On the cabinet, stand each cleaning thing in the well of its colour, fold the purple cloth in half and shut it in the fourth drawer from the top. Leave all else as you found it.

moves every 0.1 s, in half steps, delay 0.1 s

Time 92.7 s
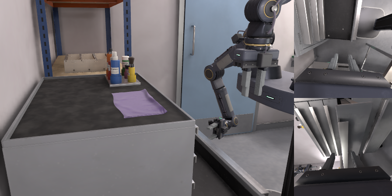C517 R581642554427504432503600503052e597568609 L573552422500600500597500524032e630440433

R464412495516504472500
R434422491510508472500
R416434489504510474500
R410438488502512474500
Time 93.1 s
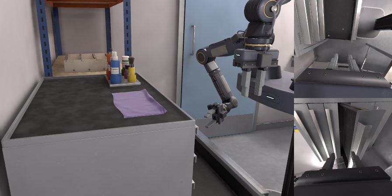C517 R572624554427528437525596514052e581538615 L573552422500600500597500524032e629440433

R406440488502512474500
R408440486502512474500
R416436479502512476500
R424428471504510476500
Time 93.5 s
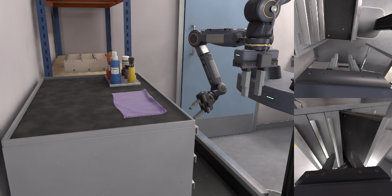C517 R555613552429541444542590513052e571519610 L573552422500600500597500524032e630440433

R435420459504508476500
R449416451504506478500
R461414443506504480500e501368424
R469414441506502482500e515372422 L500498500
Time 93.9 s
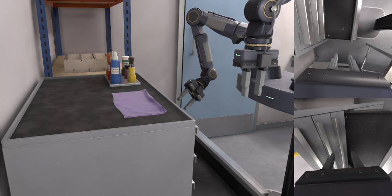C517 R541597544434555449558581512052e567492598 L573552422500600500597500524032e630440433

R473412438506500482500 L486500500
R475412438506500482500 L470502499
R473412438506500482500 L450504499
R473412438506500480500 L436504499
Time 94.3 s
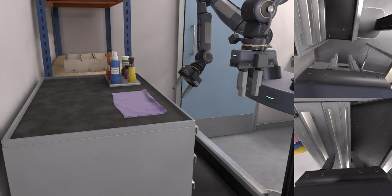C517 R534579531442566453568571516052e573466583 L570552422500600500597500524032e627441434

R473412438506500480500 L428504501
R475412438504500480500 L428504501
R475414440504500482500 L430506501
R475412440506500482500 L428506501
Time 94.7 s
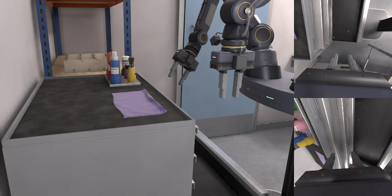C517 R528560518452576456578560518052e587451575 L555553422500600500597500524032e615446435

R475412438506500480500 L426504499
R471416435508500478500 L426504499e444538511
R463436431512502476500 L428504501e446540511
R453460427516502474500e437522441 L430504501e448542507
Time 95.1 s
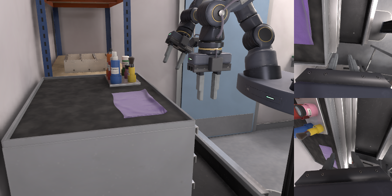C517 R522542505463584460586547520052e591446570 L539554422500600500597500524032e603453437

R443498429522502474500e413542423 L430506499
R435530435526504476500e404560404 L428506501
R433552439528504476500 L428506501
R435560447528504478500 L434504499
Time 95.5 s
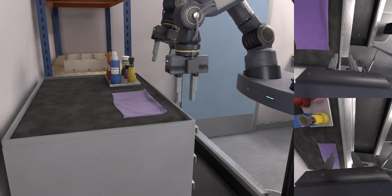C517 R510540489480595474593526524052e575454553 L523556422500600500597500524032e592463438

R443556453524504480500 L444502501
R449552457522504484500 L452500501
R459540469518502488500 L466500499
R472526478512500492500 L478500502
